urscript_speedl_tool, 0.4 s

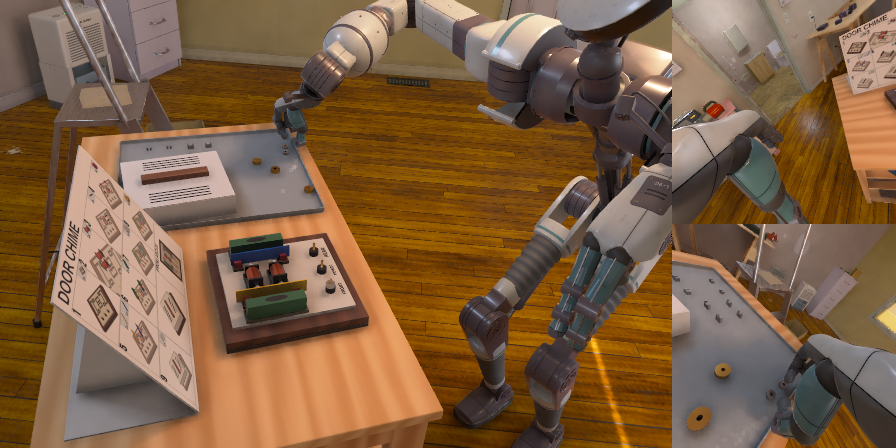R -91 695 1379, 0 100 0, -58 0 81, 13, tips 24 34 134, 26 82 136, 9 54 92. L 325 437 494, 0 100 0, 72 0 70, 119, tips 22 14 152, 30 -130 154, 6 -130 154. Base. Camera 732, 3 57 82, 100 -5 0

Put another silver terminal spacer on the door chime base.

speedl(in_tool([0.035, -0.002, 0.053, -0.01, 0.02, 0.00]), a=5) # right
rq_move(226) # right
set_thumb([0.000, 0.000, 0.000]) # right
set_index([0.000, 0.000, 0.000]) # right
set_middle([0.000, 0.000, 0.000]) # right
speedl(in_tool([0.000, 0.000, 0.000, 0.00, 0.00, 0.00]), a=5) # left
rq_move(0) # left
set_thumb([0.000, 0.000, 0.000]) # left
set_index([0.000, 0.000, 0.000]) # left
set_middle([0.000, 0.000, 0.000]) # left
set_base([0.000, 0.000, 0.000])
